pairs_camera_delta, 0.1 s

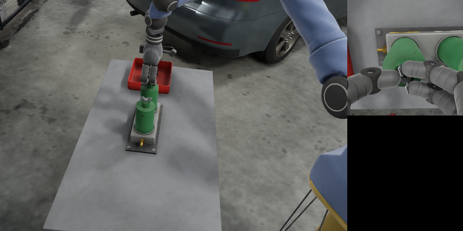R -92 -137 1276, -12 75 65, -15 64 -76, 5, tips 0 -17 158, 15 5 158, -15 14 162. Base. Camera 928, 10 -75 -65

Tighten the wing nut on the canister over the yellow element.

position x=+0 y=+0 z=+1 rotation rx=-1.9 ry=+13.1 rz=+10.6 grip=-5 thumb thumb_x=+0 thumb_y=+12 thumb_z=-7 index index_x=+0 index_y=-4 index_z=-2 middle middle_x=+0 middle_y=-17 middle_z=-9 | base forward=+0 left=+0 turn_left=+0.0
